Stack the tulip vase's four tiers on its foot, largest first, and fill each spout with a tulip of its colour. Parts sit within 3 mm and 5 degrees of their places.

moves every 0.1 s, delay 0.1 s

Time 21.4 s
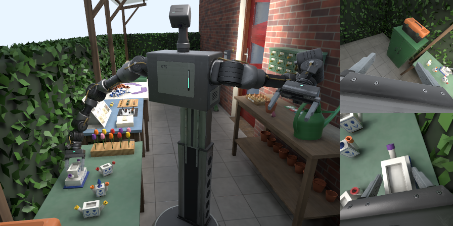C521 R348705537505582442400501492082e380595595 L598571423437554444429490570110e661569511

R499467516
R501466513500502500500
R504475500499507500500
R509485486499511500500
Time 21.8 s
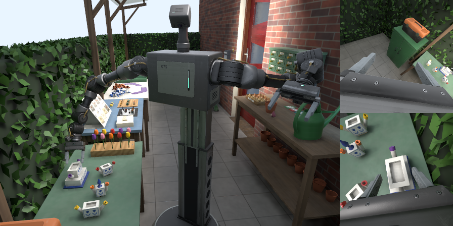C521 R348693543503582443400500495082e377584603 L598571423437554444429490570110e661569511

R515494472499516500500
R517498464499519500500e500504497
R521501460499520500500e500510492
R523501460499520501500
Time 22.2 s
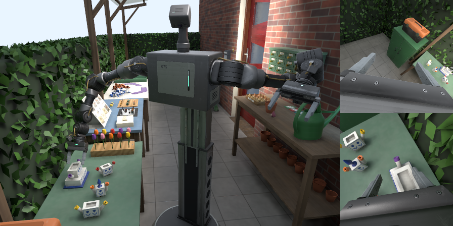C521 R354690532490581442401500517082e377581605 L598571423437554444429490570110e661569511

R525502461499521501500
R526503462499521501500
R526504462499521501500
R527504463499520501500
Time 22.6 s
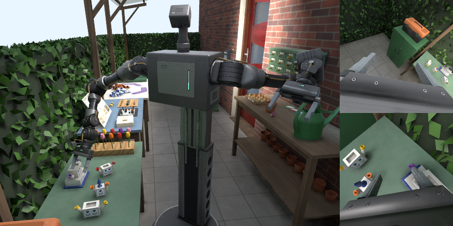C521 R364691516474580446410500544082e379589600 L598571423437554444429490570110e661569511

R529504463499520501500
R530504463499521501500
R530505463499521501500
R531505463500521501500
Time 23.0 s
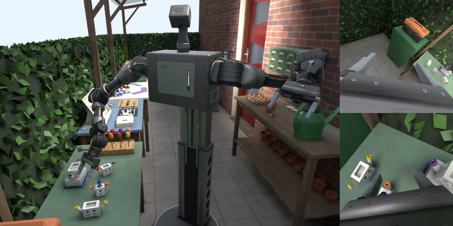C521 R376693502459579455426500567082e383603591 L598571423437554444429490570110e661569511

R531505463500521501500
R532505463499521501500
R533507464499520501500
R533506464499520501500
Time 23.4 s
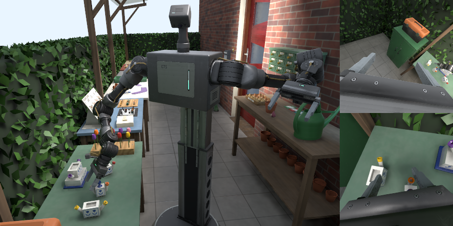C521 R389695488447578467448500585082e393618575 L598571423437554444429490570110e661569511

R534507465500520501500
R533506466500519501500
R528505472500516501500
R520503480499512501500
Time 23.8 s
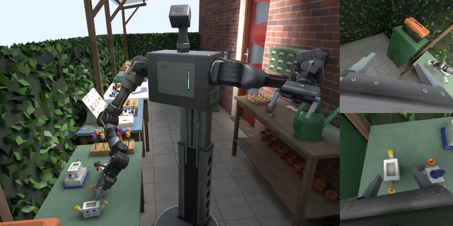C521 R403698475439578482472500596082e405627553 L598571423437554444429490570110e661569511

R511502490
R504501497500502500500
hold
hold
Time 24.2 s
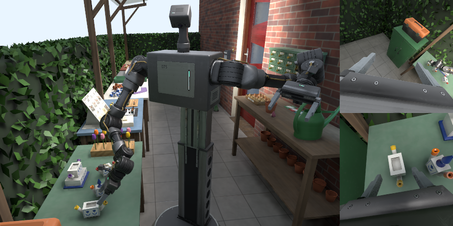C521 R407698471438577487480500598082e412629544 L598571423437554444429490570110e661569511

hold
R491511499
R481522497
R474530496500500501500
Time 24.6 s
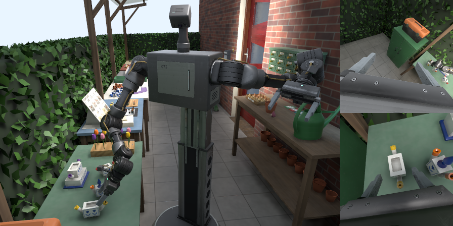C521 R405701470438577487480500598082e412629544 L598571423437554444429490570110e661569511

R473531495
R475529496
R480523497500500500500
R489513498
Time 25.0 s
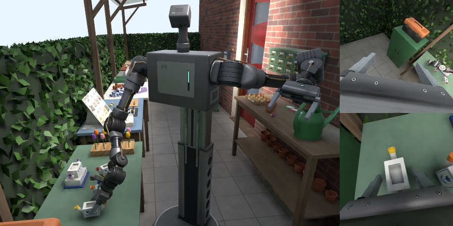C521 R394712468437577487480500598082e418631542 L598571423437554444429490570110e661569511

R496505499
hold
hold
hold
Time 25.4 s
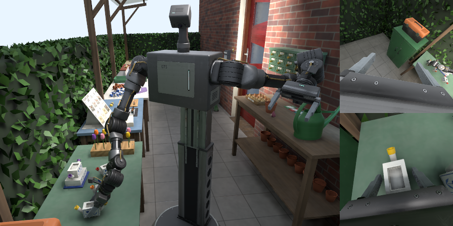C521 R393715468437577487480500598082e419631540 L598571423437554444429490570110e661569511

R500500500500500500460
R500500500500500500460
R500500500500500500460
R500500500500500500460
R500500500500500500460
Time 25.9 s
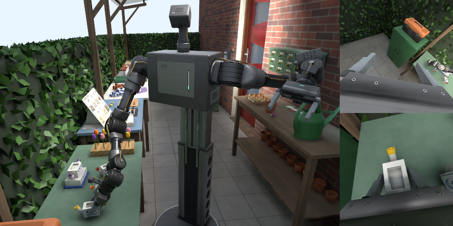C521 R393715468437577487480500598059e419631540 L598571423437554444429490570110e661569511

R500500500500500500490
R500492500500500500490
R500478501500500500490
R495465506500497500500
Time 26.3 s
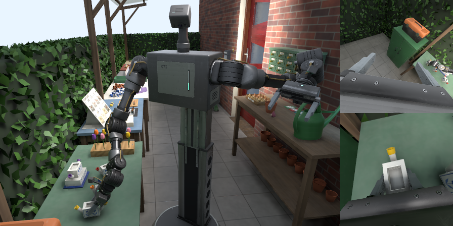C521 R393714468437577487480500598052e419631540 L598571423437554444429490570110e661569511

R488457516500491499500
R481458527500485499500
R478464535501482499500
R479473538501480499500e472482565
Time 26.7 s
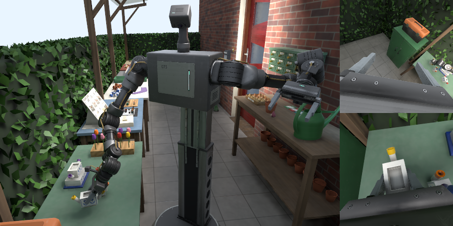C521 R389699473439577481469500595052e405627554 L598571423437554444429490570110e661569511

R480477539501479499500e477480565
R482480540500479499500
R484483539500480499500
R485486540500480499500
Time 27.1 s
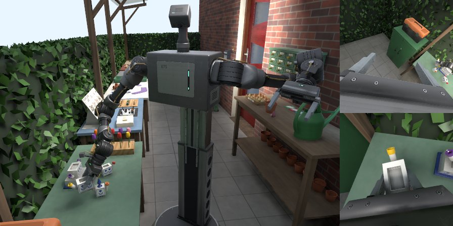C521 R381689488448578466445500583052e394619578 L598571423437554444429490570110e661569511

R487489539500480500500
R488490541500479500500
R489492541500479500500
R489492541500479500500
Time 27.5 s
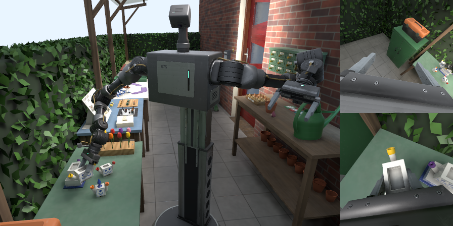C521 R375685504460578453424500565052e386603597 L598571423437554444429490570110e661569511

R490493541500479500500
R490493541500480500500
R490494541500480500500
R489494542499480500500
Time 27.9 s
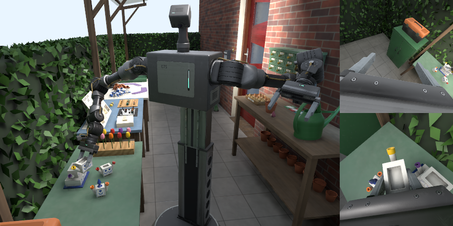C521 R371682520475578443409500541052e381586608 L598571423437554444429490570110e661569511

R490495542499479500500
R490496542499480500500
R491496542499480500500
R492496537498482500500
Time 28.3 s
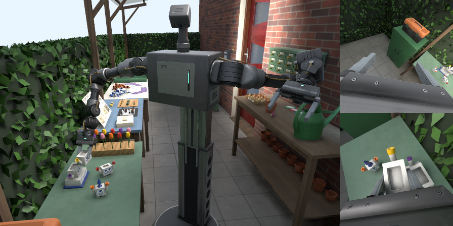C521 R366680536492578438401500514052e379574614 L598571423437554444429490570110e661569511

R494498530499486500500
R496499518499491501500
R498499508
R500500502
